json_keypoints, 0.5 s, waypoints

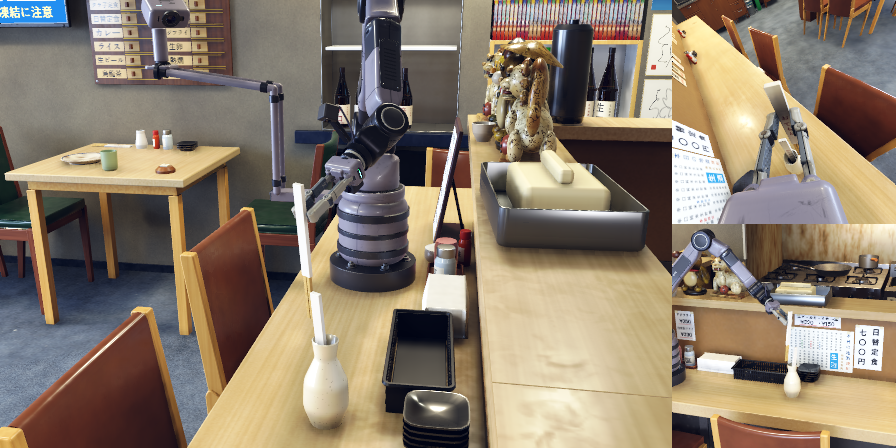R 585 -18 1068, 77 -44 -47, -50 -87 0, 15. Camera 1449 176 1319, -94 -17 -29, -18 98 -1
{"arm": {"points": [493.2, 34.3, 1124.1, 593.9, -3.3, 1068.2, 576.6, -33.7, 1068.3]}}

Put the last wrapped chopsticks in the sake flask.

{"arm": {"points": [505.6, 50.6, 1119.6, 602.6, 7.1, 1063.1, 592.7, -10.4, 1063.0]}}
